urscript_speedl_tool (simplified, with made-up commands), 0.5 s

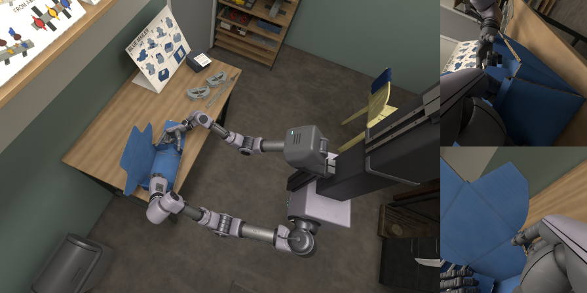R -158 1033 465, -18 14 -97, -98 8 19, 66, tips 16 -8 123, 26 103 125, 5 43 74, -11 40 66, -27 37 60. L -200 1070 274, -46 86 24, -25 13 -96, 44, tips 15 -17 124, 23 -76 125, 5 -76 125, -13 -76 122, -34 -77 109. Base. Camera 1940, 9 90 42, 99 -10 0

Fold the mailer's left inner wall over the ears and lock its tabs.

right: speedl(in_tool([0.000, 0.000, 0.000, 0.00, 0.00, 0.00]), a=5)
right: rq_move(75)
right: set_thumb([-0.002, 0.000, 0.000])
right: set_index([0.001, 0.005, 0.000])
right: set_middle([0.000, 0.000, 0.000])
right: set_ring([0.000, 0.000, 0.000])
right: set_little([0.000, 0.000, 0.000])
left: speedl(in_tool([0.000, 0.000, 0.000, 0.00, 0.00, 0.00]), a=5)
left: rq_move(144)
left: set_thumb([0.000, 0.000, 0.000])
left: set_index([0.000, 0.000, 0.000])
left: set_middle([0.000, 0.000, 0.000])
left: set_ring([0.000, 0.000, 0.000])
left: set_little([0.000, 0.000, 0.000])
set_base([0.000, 0.000, 0.000])
